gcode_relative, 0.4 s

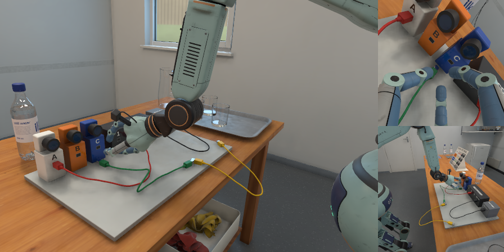R 617 135 83, 82 19 -54, 31 -94 15, 29, tips 0 -23 146, 20 11 147, -20 12 147. Base. Camera 95 548 389, 52 -78 -34, -82 -56 5

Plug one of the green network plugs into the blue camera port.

G91 G1 X-5.7 Y3.7 Z-7.0 A-13.3 B0.3 C2.8 S29.6
